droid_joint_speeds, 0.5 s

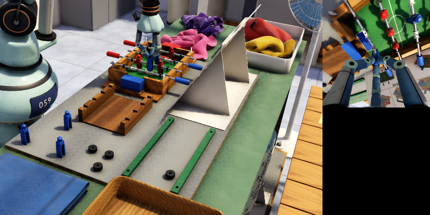R joints -37 13 117 -12 39 13, 332 246 146, 6 1 -100, 84 54 6, 8, tips 0 -12 146, 10 6 146, -11 6 147. Torso joints 230. Base. Camera 885 -962 726, -32 79 -52, 91 41 6

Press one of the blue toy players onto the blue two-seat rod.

[0.01, 0.09, 0.04, -0.04, -0.14, 0.03, 1.00, 0.000, 0.000, 0.000, 0.000, 0.000, 0.000, 0.000, 0.000, 0.000, 0.000, 0.000, 0.000, 0.000]
